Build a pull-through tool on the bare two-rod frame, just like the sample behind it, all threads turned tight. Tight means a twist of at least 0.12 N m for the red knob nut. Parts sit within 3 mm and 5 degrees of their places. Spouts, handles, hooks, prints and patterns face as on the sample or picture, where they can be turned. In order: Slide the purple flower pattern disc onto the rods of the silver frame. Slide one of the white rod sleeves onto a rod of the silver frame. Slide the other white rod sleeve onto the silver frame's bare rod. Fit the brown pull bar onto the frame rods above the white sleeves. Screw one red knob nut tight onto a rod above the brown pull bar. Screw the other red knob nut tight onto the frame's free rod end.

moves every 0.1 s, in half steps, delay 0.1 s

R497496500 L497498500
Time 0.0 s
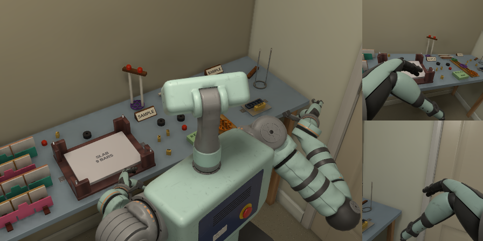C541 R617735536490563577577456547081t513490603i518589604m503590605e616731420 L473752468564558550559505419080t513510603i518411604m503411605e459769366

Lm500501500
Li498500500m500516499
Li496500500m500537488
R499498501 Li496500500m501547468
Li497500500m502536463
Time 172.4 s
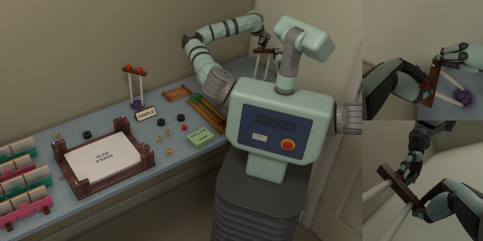C541 R616754669492500600500400500002t513528604i513547606m505538553e658771562 L599748667500600501442500419010t515471603i520452604m505445606e516716624

Lt496496499i499499500m500508497
Lt498497499i500499500m500506498
L500496497500498500500t500498499m500502499
L500498497500490500500t502499500m500499500
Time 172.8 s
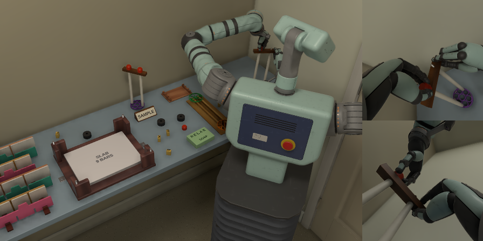C541 R617754669492500600500400500002t513528604i513547606m505538553e658771562 L599748667500600500441500419013t512473604i520452604m505445606e516716624

L501498499500462500500t502500500i500499500
L503496497500434500500t501501500i500498500m500499500
L503496497500422500500t501502499i500497500m500498499
L501496499501420501500t500506500i500492501m500495499
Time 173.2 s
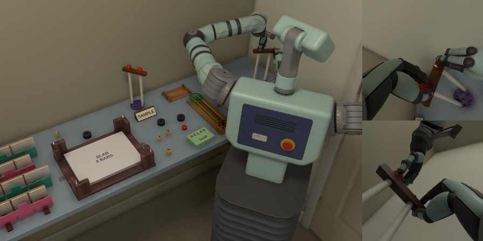C541 R616754669492500600500400500002t513528604i513547606m505538553e658771562 L599748667500600500465500406015t514474604i520451604m505442606e520714625

L501496499501420501500t499508501i500488501m500494499
L500496497500426500500i500488501m501495499
L500496497500454500500i500491501m501499500
L500496497501482501500i500498500m501503500
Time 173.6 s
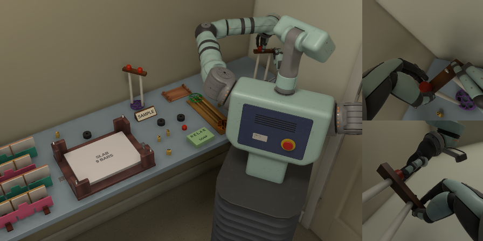C541 R617754669492500600500400500002t513528604i513547606m505538553e658771562 L599748667500600500523500403030t513481604i520440605m505436605e532706626

L500496497i500502500
hold
hold
hold
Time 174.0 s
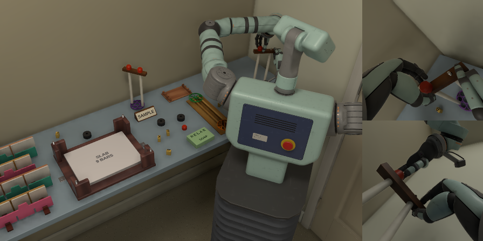C541 R617754669492500600500400500002t513528604i513547606m505538553e658771562 L599748667499600501531501405031t513482604i520439605m506439605e534705626

L501498499t500498500i500502500m500502500
L500498500t500496500i500507500m500505500
Lt500496500i500504500
Lt500496500i500504500m500505500
Lt500496500i500504500m500505500
